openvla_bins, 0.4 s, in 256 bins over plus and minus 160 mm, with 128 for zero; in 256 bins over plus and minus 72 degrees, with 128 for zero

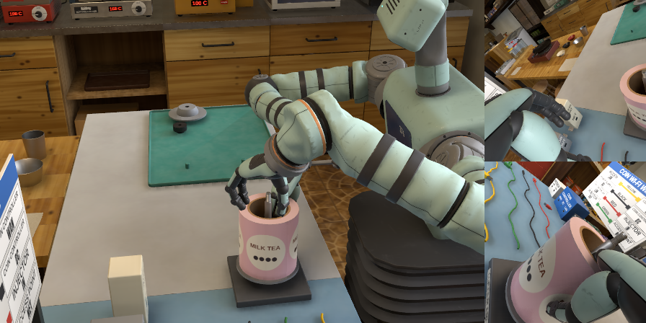R 82 124 1181, -5 93 36, -60 26 -76, 18, tips 13 27 104, 18 57 104, 4 57 105. L 31 67 895, 10 80 59, 89 20 -42, 50, tips 13 -8 105, 18 -71 105, 4 -70 105. Base. Camera 776, -1 -89 -46

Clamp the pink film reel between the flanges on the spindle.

128 128 128 128 128 128 81 128 125 128 128 132 128 128 130 128 128 128 128 128 128 128 159 128 128 128 128 128 128 128 128 128 128 128 128
